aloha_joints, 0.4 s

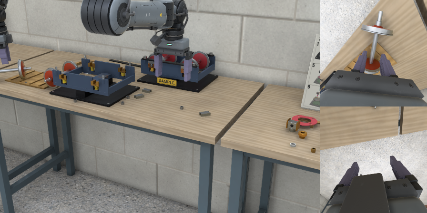R joints -50 1 -1 137 2 -87 -1, 160 -247 210, 0 0 -100, 0 -100 0, 94. L joints 49 71 -110 56 -28 21 33, 288 674 103, 4 -6 -100, 82 57 0, 39. Torso joints 697. Base. Camera -991 -812 638, 81 43 -39, 47 -88 0
[0.848, 1.234, -1.927, 0.972, -0.493, 0.364, 0.583, 0.42, -0.874, 0.010, -0.012, 2.394, 0.039, -1.519, -0.021, 1.00, 0.697, 0.000, 0.000, 0.000]

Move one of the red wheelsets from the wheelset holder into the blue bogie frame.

[0.825, 1.212, -1.924, 0.946, -0.475, 0.372, 0.592, 0.42, -0.874, 0.008, -0.010, 2.395, 0.039, -1.519, -0.024, 1.00, 0.697, 0.000, 0.000, 0.000]
